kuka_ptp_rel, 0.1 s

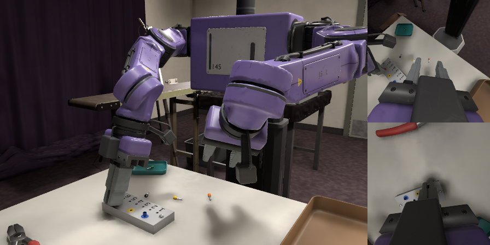R joints 90 -16 50 25 90 75 -144, 683 9 835, 30 -8 -95, -26 -97 0, 5. L joints 85 26 86 43 0 -132 -86, 558 169 913, -52 -50 -69, -50 84 -22, 40. Torso joints 715. Camera 1063 414 1113, -82 -53 -24, -54 84 0

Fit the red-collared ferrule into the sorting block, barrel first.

R: PTP_REL {A1 -0.07, A2 -0.06, A3 0.00, A4 -0.18, A5 0.01, A6 0.04, A7 -0.11}
R: GRIP(4.7)
L: PTP_REL {A1 -0.01, A2 -0.05, A3 -0.01, A4 -0.10, A5 0.03, A6 -0.05, A7 0.00}
